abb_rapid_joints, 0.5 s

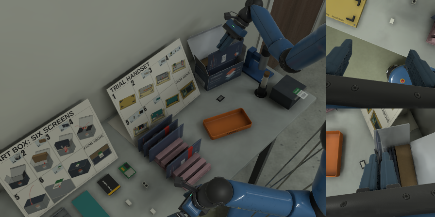R joints 51 20 81 41 -105 88, 474 -480 234, 41 49 -77, 77 -64 0, 9. L joints 18 -16 127 9 -83 146, 419 292 230, 47 0 -88, -26 -96 -14, 94. Torso joints 845. Base. Camera 311 774 1390, 20 -58 -79, -94 -33 0
T_ROB_R: MoveAbsJ [51.0,20.4,80.6,40.6,-105.4,88.4], vmax, fine, tool0;
T_ROB_R: g_MoveTo 8.5;
T_ROB_L: MoveAbsJ [18.1,-16.2,126.6,8.5,-83.4,145.8], vmax, fine, tool0;
T_ROB_L: g_MoveTo 94.0;
Set_torso [845.0];
Set_base [0.0,0.0,0.0];

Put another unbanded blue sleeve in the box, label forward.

T_ROB_R: MoveAbsJ [50.5,20.5,75.1,39.3,-101.1,85.3], vmax, fine, tool0;
T_ROB_R: g_MoveTo 7.3;
T_ROB_L: MoveAbsJ [18.1,-16.1,126.6,8.5,-83.4,145.9], vmax, fine, tool0;
Set_base [0.0,-0.1,0.0];
